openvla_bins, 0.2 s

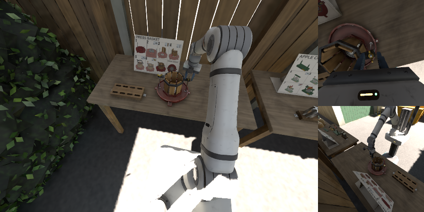R 219 -205 877, 0 55 84, 90 36 -23, 36. Base. Camera 784, 0 -55 -83

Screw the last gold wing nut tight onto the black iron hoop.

128 128 129 128 128 128 83 128 128 128
